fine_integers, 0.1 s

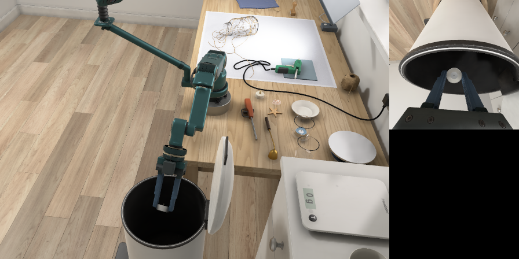R 529 -108 30, 61 -11 -79, 18 98 0, 37. Camera 1136 9 891, -74 -5 -67, -10 99 4
52911,-10779,2964,2277,24654,-751,3659

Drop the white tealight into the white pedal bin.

52908,-10787,2879,2276,24663,-749,5477
